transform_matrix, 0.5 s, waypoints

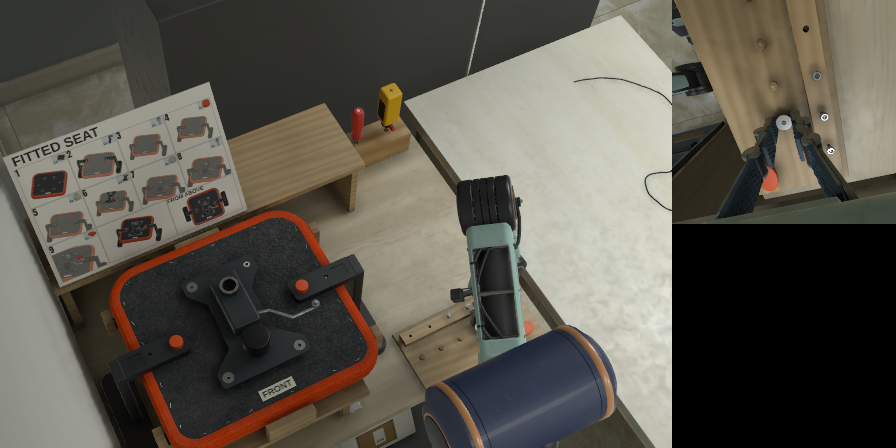R 359 -234 37, 0 0 -100, 100 0 0, 21. Base. Camera -265 526 1865, 46 -27 -84, -47 -88 3
matrix: -0.002 1.000 -0.001 0.359 1.000 0.002 -0.001 -0.234 -0.001 -0.001 -1.000 0.037; gripper: 0.021
base: 0.000 0.000 0.000

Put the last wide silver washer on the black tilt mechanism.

matrix: -0.001 1.000 0.001 0.361 1.000 0.001 0.002 -0.232 0.002 0.001 -1.000 0.065; gripper: 0.012
base: 0.000 0.000 -0.001
